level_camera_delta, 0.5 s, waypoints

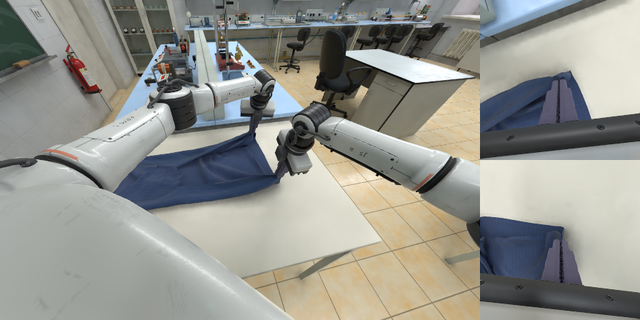R 142 443 365, -5 97 24, 20 24 -95, 3. L 57 440 622, -7 94 33, 100 6 4, 2. Base. Head 32 46. Camera 1337, 0 72 70, 100 0 0

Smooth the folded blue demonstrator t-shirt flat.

R500502489501500501499 L494501509502516507501 B500500500
